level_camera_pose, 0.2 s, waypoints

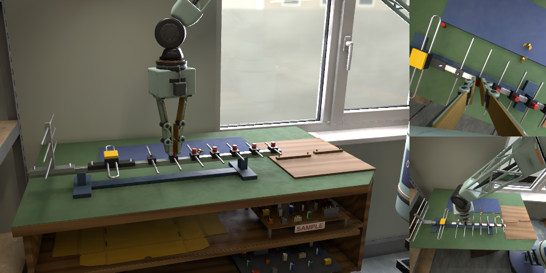R -95 385 1151, 0 100 0, 86 0 51, 14. Base. Camera 1293, 0 29 96, 100 0 0
R476596538500600500586500551014 B500500500

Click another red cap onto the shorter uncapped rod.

R476596538500600500586500551032
